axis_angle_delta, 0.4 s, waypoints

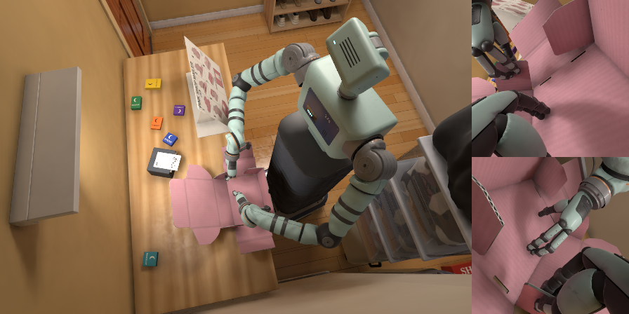R 419 -58 65, 28 -14 -95, 36 93 -3, 0, tips 12 31 104, 17 40 105, 1 43 105. L 413 75 13, 1 -2 -100, -10 99 -2, 81, tips 13 9 103, 17 -89 104, 5 -90 105. Base. Camera 539 344 1300, -14 -35 -93, -90 43 -2

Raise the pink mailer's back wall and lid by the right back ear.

right position: -2.2 0.7 -1.2; rotation: -0.53 -0.83 0.17 8.2; thumb: 0.9 3.1 -1.7; index: -0.3 -1.9 -1.1; middle: 0.3 -0.9 -0.4
left position: 0.0 0.1 -1.1; rotation: 0.89 0.32 0.31 1.5; gripper: 7.1; thumb: -0.1 -0.4 0.0; index: 0.0 0.0 0.1; middle: -0.4 0.2 0.2
base: 0.0 0.0 0.0
